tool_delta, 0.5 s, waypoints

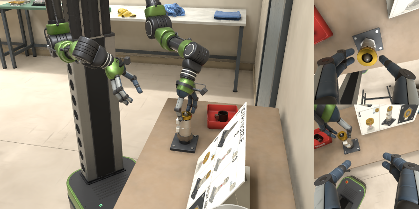R -94 520 1114, 56 79 -25, -41 1 -91, 74, tips 0 -46 145, 12 45 147, -12 45 147. L 106 622 1158, 2 100 5, -59 5 -81, 57, tips 0 38 146, 12 -36 147, -12 -36 147. Base. Camera 765, 0 45 89, 100 1 0

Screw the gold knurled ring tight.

R500500500500500500501t500500500i500500500m500500500 L502502499497497406501t500500500i500500500m500500500 B500500500
